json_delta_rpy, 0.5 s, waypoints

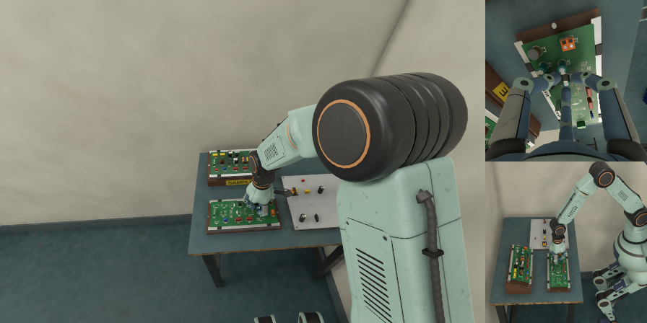R 421 120 40, 0 2 -100, -71 70 1, 21, tips 0 -18 146, 16 9 146, -16 9 146. Base. Camera 55 204 685, 68 -5 -73, -7 -100 0

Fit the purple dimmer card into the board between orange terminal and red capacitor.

{"arm": {"position": {"x": -3.9, "y": -33.4, "z": 19.4}, "rotation": {"roll": 0.0, "pitch": -0.1, "yaw": -4.7}, "thumb": {"thumb_x": 0.0, "thumb_y": -0.2, "thumb_z": 0.0}, "index": {"index_x": 0.5, "index_y": 0.6, "index_z": 0.8}, "middle": {"middle_x": -0.3, "middle_y": 0.0, "middle_z": 0.0}}, "base": {"forward": -0.1, "left": 0.1, "turn_left": 0.0}}
